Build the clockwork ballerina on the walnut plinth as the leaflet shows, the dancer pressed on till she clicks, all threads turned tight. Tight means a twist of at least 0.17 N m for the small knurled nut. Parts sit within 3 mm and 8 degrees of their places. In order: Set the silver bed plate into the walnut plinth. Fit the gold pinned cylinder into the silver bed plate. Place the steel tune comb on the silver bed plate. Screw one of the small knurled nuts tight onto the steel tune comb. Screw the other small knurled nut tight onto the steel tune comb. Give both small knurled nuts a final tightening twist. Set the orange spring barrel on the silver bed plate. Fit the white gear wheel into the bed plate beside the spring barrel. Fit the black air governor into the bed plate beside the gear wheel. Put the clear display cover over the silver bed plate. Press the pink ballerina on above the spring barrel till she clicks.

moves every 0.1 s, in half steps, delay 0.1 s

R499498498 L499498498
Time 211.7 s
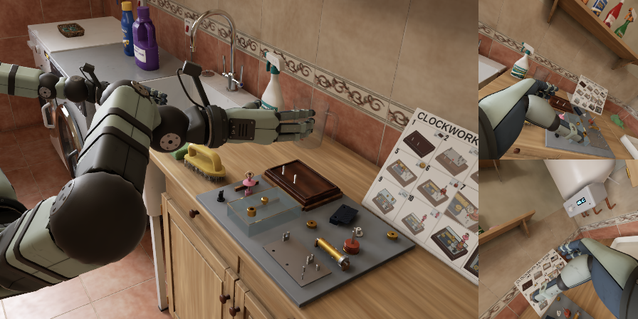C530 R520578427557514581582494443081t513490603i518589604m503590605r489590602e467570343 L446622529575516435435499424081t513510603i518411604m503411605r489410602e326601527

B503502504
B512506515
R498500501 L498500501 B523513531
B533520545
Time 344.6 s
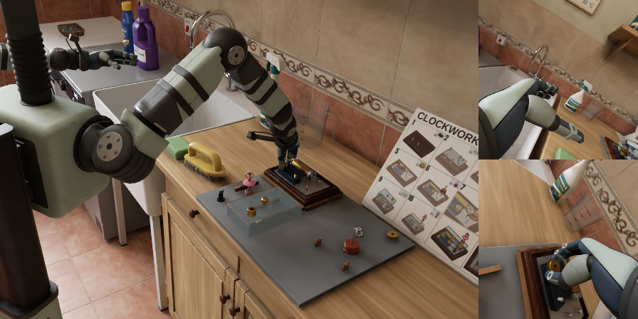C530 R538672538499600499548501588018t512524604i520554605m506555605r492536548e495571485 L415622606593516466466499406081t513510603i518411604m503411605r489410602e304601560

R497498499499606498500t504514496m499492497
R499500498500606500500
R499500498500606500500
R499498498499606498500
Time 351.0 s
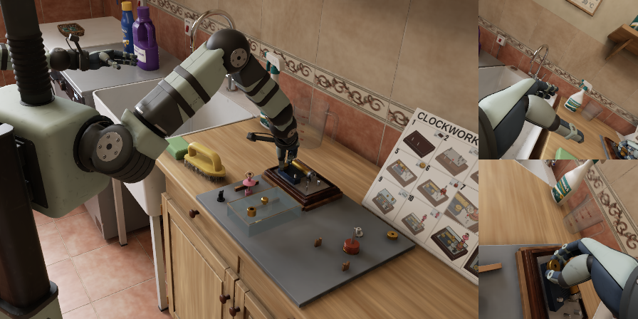C530 R538672538500600499537501593016t513525604i519554605m504553605r492534552e496571483 L415622606593515466466499406081t513510603i518411604m503411605r489410602e304601560

hold
Rr500500498
hold
hold
Rr500501498
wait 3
Rt504530486r500501499
R501498497500508500500
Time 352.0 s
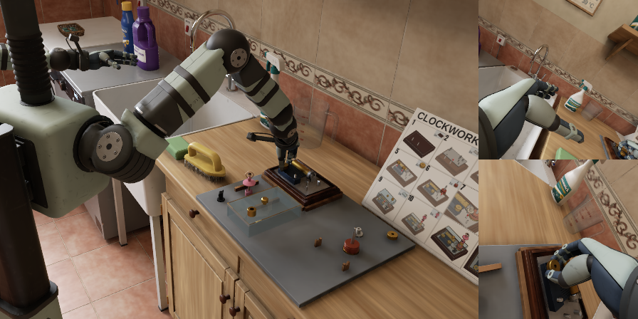C530 R538672538500600500536500593016t512525604i519554605m504553605r492535548e496571483 L415622606593515466466499406081t513510603i518411604m503411605r489410602e304601560

R501498497499524503500
R501498497499534503500
R501498497500540500500
R503498497499542498500
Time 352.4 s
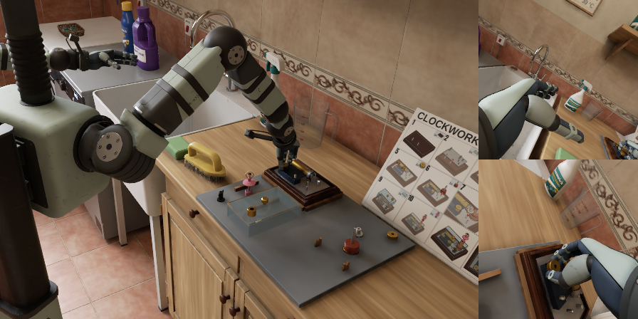C530 R538672538498600499549502587016t510525604i519553605m504554605r492536547e494570484 L415622606593515466466499406081t513510603i518411604m503411605r489410602e304601560

R503498497500542500500
R502498495500540500500
R502500495500542500500t513531486i498486495m500482491
R502500495500534500500
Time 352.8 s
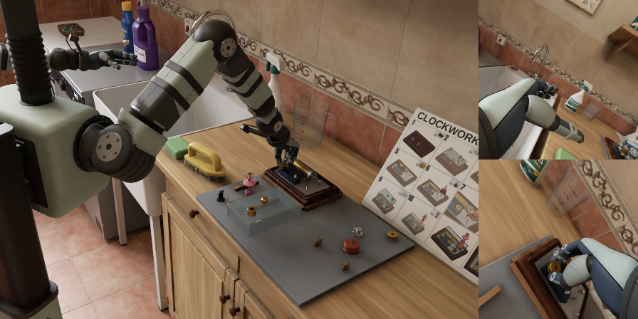C530 R538672538499600500572501569015t504525603i519551605m505555606r492536547e489568489 L415622606593515467466499406081t513510603i518411604m503411605r489410602e304601560

R501498493498518501500
R498498496498506501500t516531486i498485494
hold
hold
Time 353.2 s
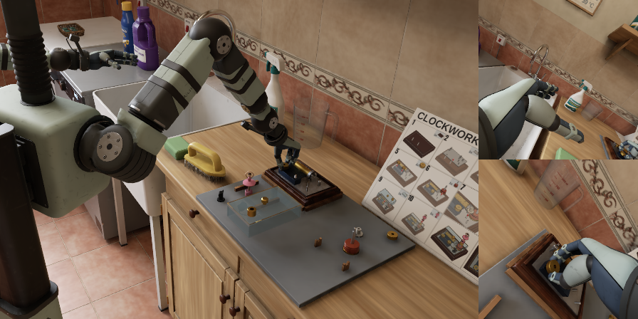C530 R538672537499600499582501557015t506525603i520552605m506553605r492536547e487568491 L416622606593516466466499406081t513510603i518411604m503411605r489410602e304601560

Rt516531485
hold
hold
Rt509518494i497491497m499491496
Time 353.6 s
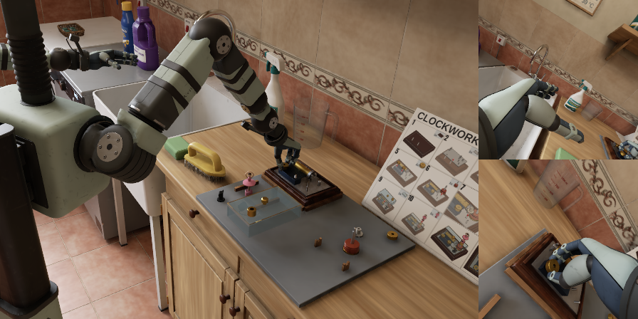C530 R538672537499600499582501557015t508525604i522552605m506553605r492536547e487568492 L416622606593516466466499406081t513510603i518411604m503411605r489410602e304601560

Rt500502500i500499500m500499500
Rt500499500i500501500m500501500
hold
Rt501500500i500501500m500500499
Rt501499500i500501500m500500499
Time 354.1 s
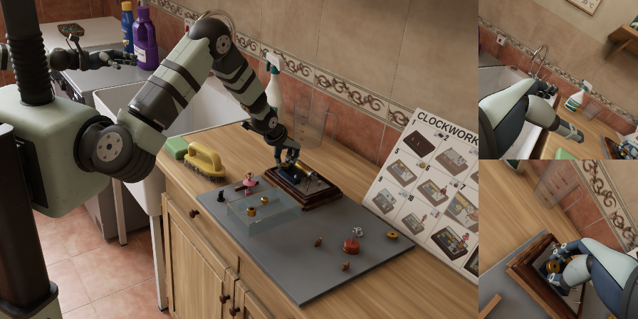C530 R538672537499600499582501557019t506523604i522554606m506556605r492536547e487568492 L415622606593516466466499406081t513510603i518411604m503411605r489410602e304601560

Rt501496500i500504500m500503500
Rt504493500i499508500m500507500r500499504
Rt505495501i498506500m499507500r500498505
Ri498503500m499504500r500498507
Rt503500500m500499500
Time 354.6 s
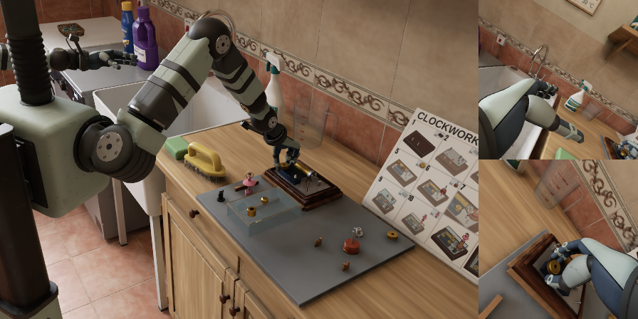C530 R538672538499600499582501557031t510518604i521561606m506562605r492535550e487568492 L415622606593515466466499406081t513510603i518411604m503411605r489410602e304601560

Rm500498500r500500504
R501500497500486500500t501501500
R499500498500454500500
R500500496503430501500
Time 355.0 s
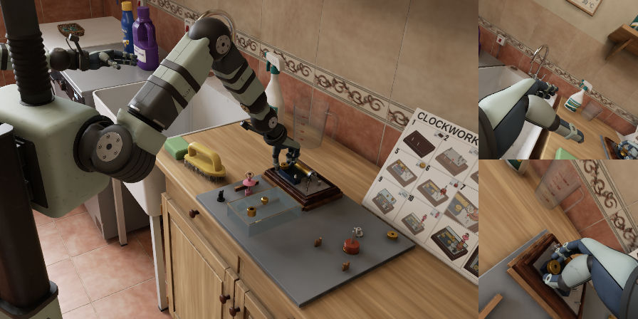C530 R538672538499600499580501560031t512518604i520561606m505561605r492534555e487568491 L415622606593515466466499406081t513510603i518411604m503411605r489410602e304601560

R502498495503420501500
R502498495502434499500
R501498497502466499500
R499500498500490500500
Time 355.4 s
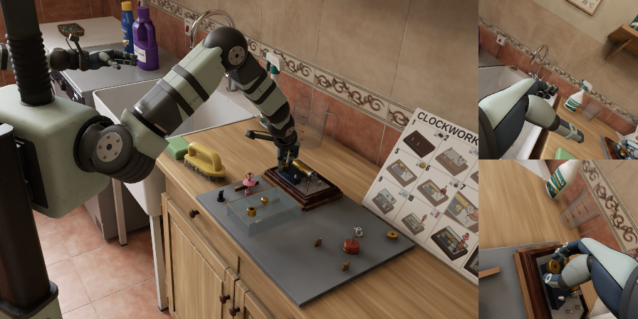C530 R538672537499600499541501591030t512518605i520561606m505561605r492534555e496571483 L416622606593516466466499406081t513510603i518411604m503411605r489410602e304601560

R497500499
R497498499
hold
Rt500501500i500498500m500499500
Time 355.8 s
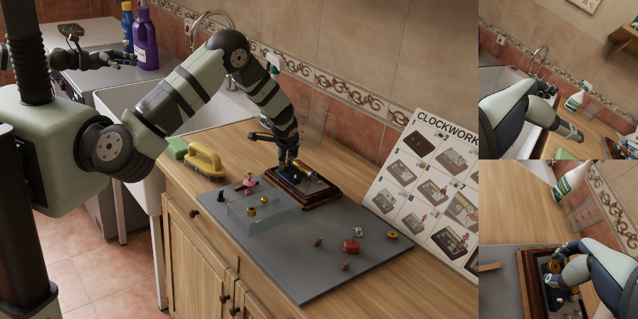C530 R538672538499600499536501593030t512518605i520561606m505561605r492534555e497571483 L415622606593515466466499406081t513510603i518411604m503411605r489410602e304601560

Rt500505500i500494500m500495500
hold
Rt500505500i500494500m500495500
Rt500505500i500494500m500495500
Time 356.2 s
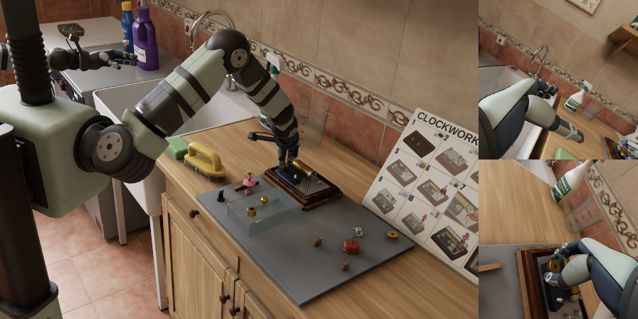C530 R538672538499600499537501593023t512521605i520556606m505557605r492534555e497571483 L415622606593516466466499406081t513510603i518411604m503411605r489410602e304601560

Rt500499500i500494500m500499500
Rt501505499i499496499m500498499
Rt502519493i498491496m500492496r500500498
Rt503530488i497487494m499487494
Rt502524491i498489496m499490496r500500497
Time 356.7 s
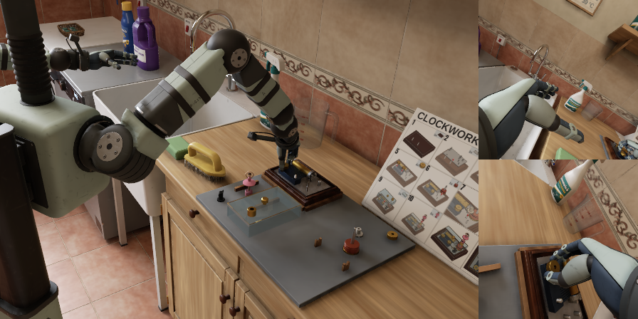C530 R538672538499600499537501593018t513523604i520553606m505555605r492534555e497571483 L415622606593516466466499406081t513510603i518411604m503411605r489410602e304601560

Ri498488496m499489496
Rt503523491i498487495r500500498
Rt503524491m500488495r500500498
Ri498486495r500500498
Rt503525490r500500498
Rt503526489m500488495r500500498
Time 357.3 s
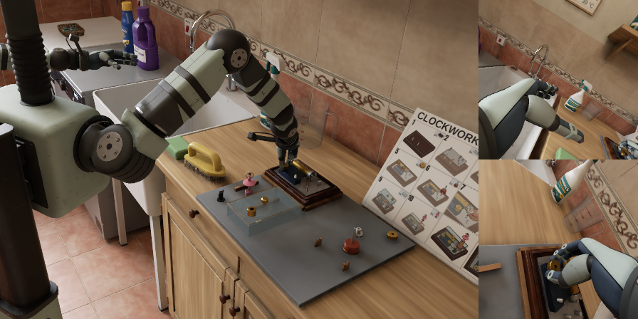C530 R538672538499600499537501593016t512524604i521552605m504554605r492534550e497571483 L415622606593515466466499406081t513510603i518411604m503411605r489410602e304601560

Rr500500498
Rt504527489i497486495m500487495r500501498
Rt504527488m500487494
Rt504528488i497485494
Rm500486494r500501499
Rt504529487i497484494
hold
R499498498500514500500t504530486
R499498498500530500500t504531485i497483493m500485493
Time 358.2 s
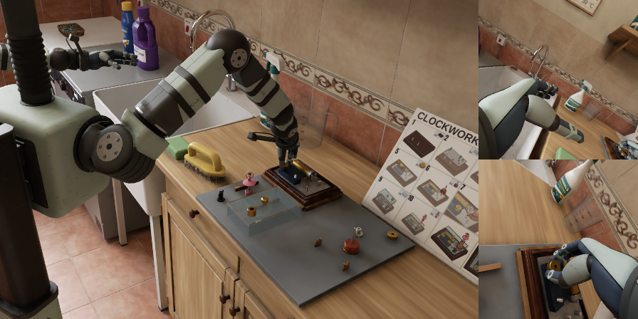C530 R538672538499600499537501593016t512525604i520552605m504554605r492536547e497571483 L415622606593516466466499406081t513510603i518411604m503411605r489410602e304601560

R501498497500540500500
R501498497500542500500
R501498497500540500500
R503498497500540500500
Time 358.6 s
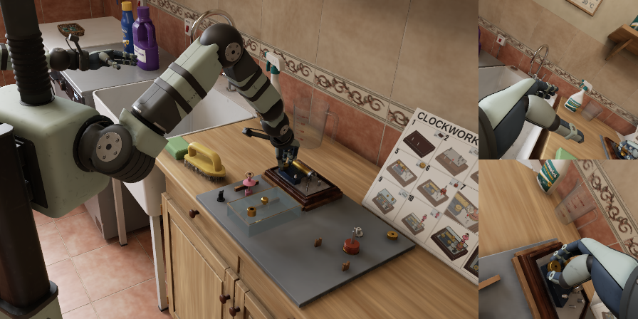C530 R537672538499600499559501581016t508525604i520551605m504555605r492536547e493569486 L415622606593515467466499406081t513510603i518411604m503411605r489410602e304601560

R502498495500542500500t512531486i498485494m500483492
R504498494499540498500
R504498494499526498500t515531486
R503498492498512501500i497489495
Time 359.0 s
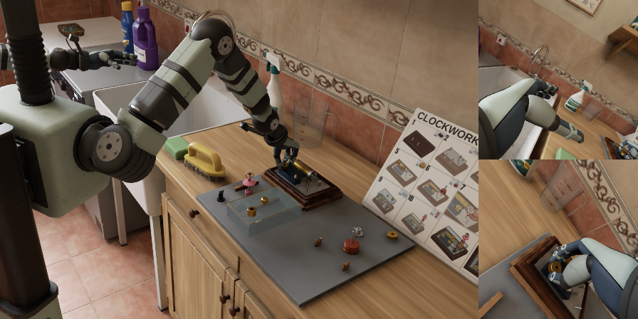C530 R537672538499600500579501561014t508525604i521548604m506556605r492536547e488568491 L415622606593515466466499406081t513510603i518411604m503411605r489410602e304601560

hold
hold
hold
hold
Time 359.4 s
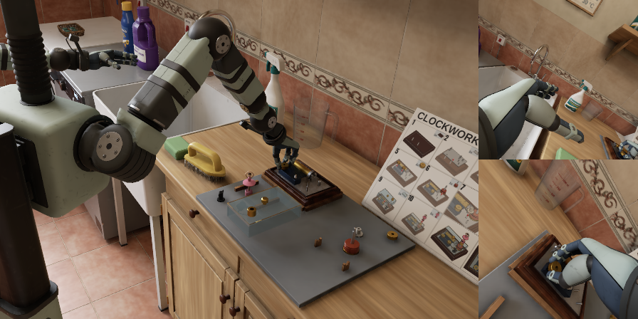C530 R537672538499600500582501557014t510525604i520549604m506556605r492536547e487568492 L415622606593515466466499406081t513510603i518411604m503411605r489410602e304601560

Rt506518494i498493498m499489496
Rt500502500i500499500m500499500
Rt500499500i500501500m500501500
hold
R503500492t500500499i499500499m500500499
Rt500499500i499500500m500501500
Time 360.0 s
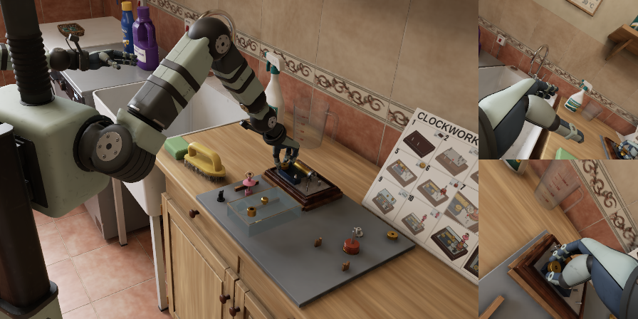C530 R538672538499600500582501557019t509523604i521551605m506558606r492536547e487568492 L415622606593515466466499406081t513510603i518411604m503411605r489410602e304601560

Rt500496500i500504500m500504500
Rt502492500i500510500m500508500r500499504
Rt503493500i500512499m499506500r500498505
Rt503496501i499510500m499502500r500498506
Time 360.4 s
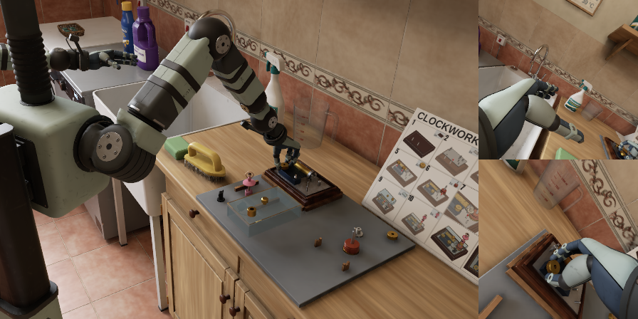C530 R538672537499600499583501556027t510519604i521556605m506562606r492535548e487568492 L415622606593515466466499406081t513510603i518411604m503411605r489410602e304601560

Rt501499500i499503500r500499505
Rm500498500
Rt500501500
Ri500499500
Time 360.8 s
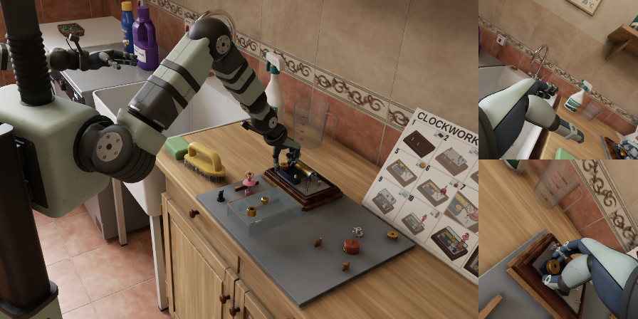C530 R538672537499600499582501557035t512516604i520564605m505563605r492534555e487568492 L415622606593515466466499406081t513510603i518411604m503411605r489410602e304601560

R499492498
R499476498
R510464487
R528464469500498500500
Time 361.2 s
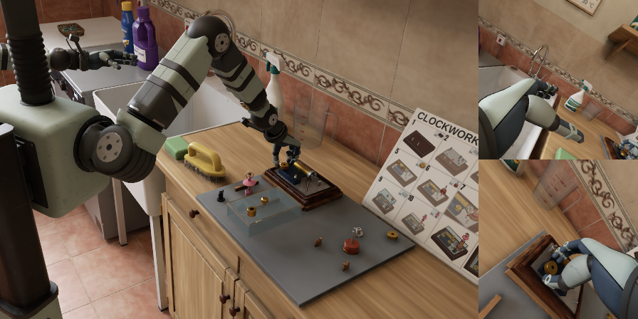C530 R538669537499600499582501557034t512516604i520563605m505563605r492534555e486567491 L415622606593516466466499406081t513510603i518411604m503411605r489410602e304601560

R549474450500494500500
R564490435502494499500
R573502425502494499500
R575508424500492500500
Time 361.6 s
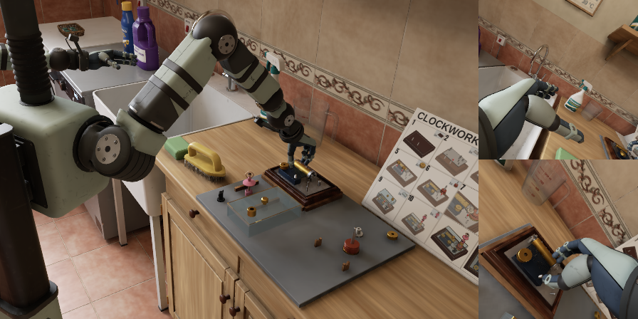C530 R549665527499600500580501559034t512516604i520563605m505563605r492534555e490564482 L415622606593515466466499406081t513510603i518411604m503411605r489410602e304601560

R571508426500490500500
R569508426500490500500
R571506426500492500500
R571506426500492500500
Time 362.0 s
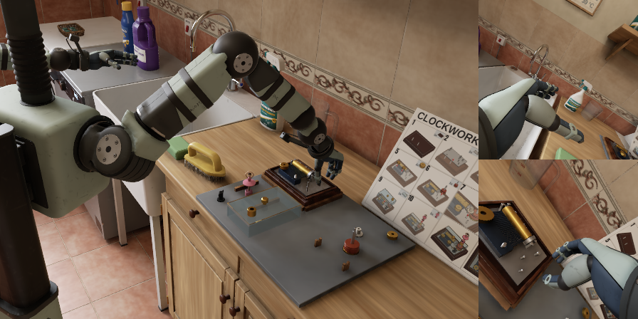C530 R565666511499600499576501565034t512516604i520563605m505563605r492534555e500569472 L415622606593516466466499406081t513510603i518411604m503411605r489410602e304601560

R571508426502490499500
R571508426501490497500
R571508426499492498500
R569508426500492500500
